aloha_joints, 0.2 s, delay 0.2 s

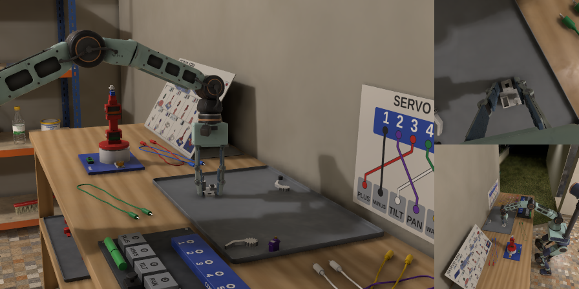R joints -1 60 -3 55 -7 69 -73, 677 -45 28, -5 -15 -99, -96 26 1, 42. Torso joints 288. Base. Camera 91 -1402 540, 39 88 -25, 91 -40 1
[-0.021, 1.039, -0.055, 0.954, -0.115, 1.201, -1.269, 0.30, 0.288, 0.000, 0.000, 0.000]

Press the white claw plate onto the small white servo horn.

[-0.021, 1.039, -0.055, 0.953, -0.115, 1.202, -1.269, 0.00, 0.288, 0.000, 0.000, 0.000]
